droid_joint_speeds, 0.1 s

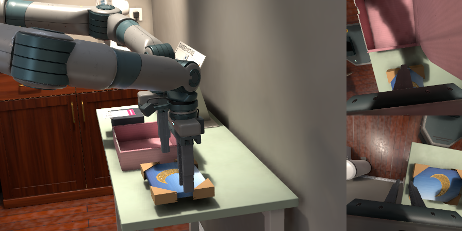R joints 84 57 -100 93 -94 75 -144, 612 -416 85, 0 0 -100, -2 100 0, 32. L joints 84 -7 -101 67 88 -78 -14, 609 -157 84, 0 0 -100, 100 1 0, 0. Torso joints 736. Base. Camera 388 -1498 580, 18 94 -28, 98 -20 -5

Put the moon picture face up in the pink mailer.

[-0.13, -0.08, -0.03, -0.09, -0.10, -0.11, -0.02, 0.75, -0.14, -0.05, -0.04, -0.12, -0.09, 0.08, -0.04, 1.00, 0.001, 0.000, 0.000, 0.00]
